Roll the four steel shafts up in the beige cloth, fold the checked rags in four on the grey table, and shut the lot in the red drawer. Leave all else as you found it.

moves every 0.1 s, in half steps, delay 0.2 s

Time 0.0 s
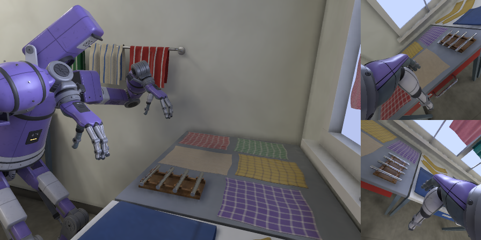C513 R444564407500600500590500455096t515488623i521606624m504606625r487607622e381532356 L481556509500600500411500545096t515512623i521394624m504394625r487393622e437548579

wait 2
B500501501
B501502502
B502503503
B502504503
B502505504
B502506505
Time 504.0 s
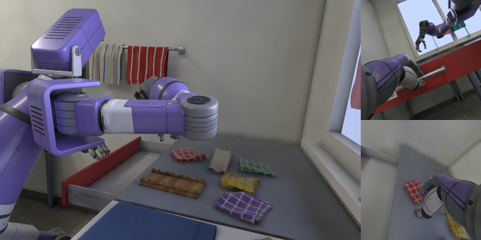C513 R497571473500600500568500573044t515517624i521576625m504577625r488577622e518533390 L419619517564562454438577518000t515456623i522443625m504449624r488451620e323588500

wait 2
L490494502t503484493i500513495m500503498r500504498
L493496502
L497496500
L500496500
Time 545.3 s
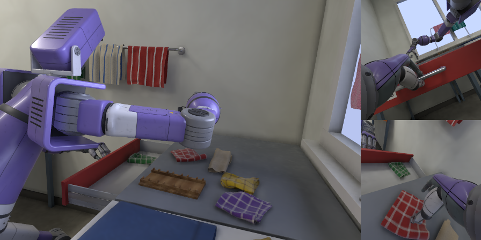C513 R518583496500600501471499596053t515501625i515593625m506544574r490540566e518543401 L419620517564562454438577517000t514456623i521445625m504450623r488452620e323589499

R506504494
R501502499500498500500
hold
Lt501483493
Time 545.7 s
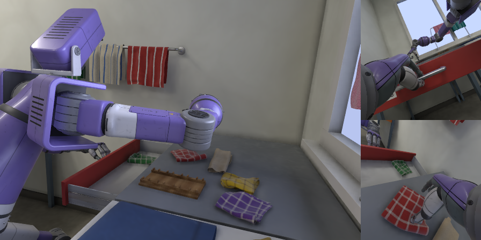C513 R520585495500600500469500595053t515501625i515593625m506544574r490540566e518544400 L419620517564562454438577517000t514456623i521445625m504450623r488452620e323589499

Rt500502500i500497500
R500500500t500508500i500492500
R500504500t500511500i500488500
R501510499t500511500i500490500
R501514496t500503500i500496500
R501516496t500512499i501487499m500500498r500500498
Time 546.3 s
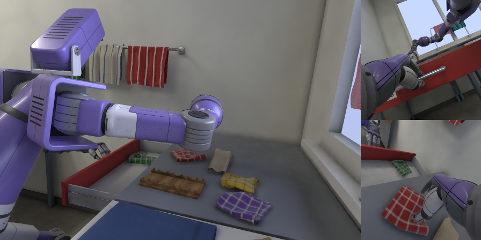C513 R520585495500600500469500595039t515509625i515583625m506544574r490540566e518544400 L419620517564562454438577517000t514456623i521445625m504450623r488452620e323589499

R501518496503500500500t500502500i500498500m500500501r500500501
R501520496t500506499i500493499m500500499r500499500
R501518496t500497500i500505500m500500501r500500501
R501518499i500504500
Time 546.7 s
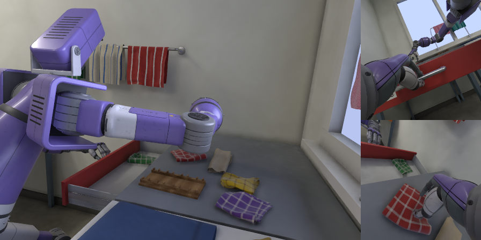C513 R520589494500600501469499595027t515517624i515575625m506543574r490540566e518546399 L419620517564562454438577517000t514456623i521445625m504450623r488452620e323589499

R500518500
R500516500
R500514500t500499500 Lt501482492
R500512500
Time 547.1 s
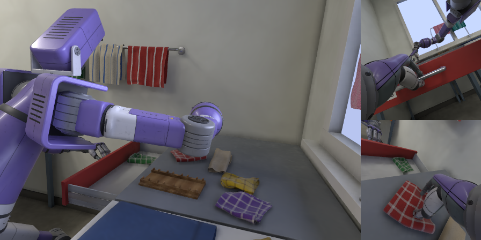C513 R520593494500600501469499595031t515515624i515579625m506543574r490540566e518548399 L419620517564562454438577517000t514456623i521445625m504450623r488452620e323589499

R500512500 Lt501483492
R499508499
R499508499
hold
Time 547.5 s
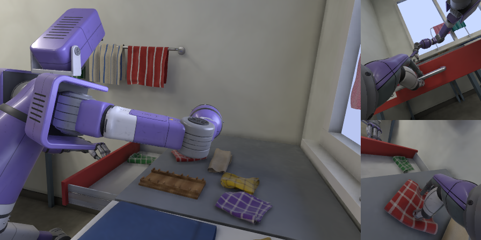C513 R520595494500600501469499595031t515515624i515579625m506543574r490540566e518549399 L419620517564562454438577517000t514456623i521445625m504450623r488452620e323589499

R501506499
hold
Ri499501501
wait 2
Ri500501500
Rt500505501i501494500
Rt500505500
Ri500494500
